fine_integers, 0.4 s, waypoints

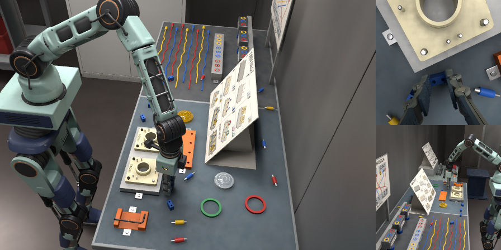R 502 -206 30, -1 0 -100, 19 98 0, 27. Base. Camera 589 -889 1001, -4 71 -70, 99 9 4
50202,-20560,3030,-3037,-31142,32,2666,0,0,0

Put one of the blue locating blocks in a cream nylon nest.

49266,-19799,8011,-2339,-31214,44,1100,-20,-5,1
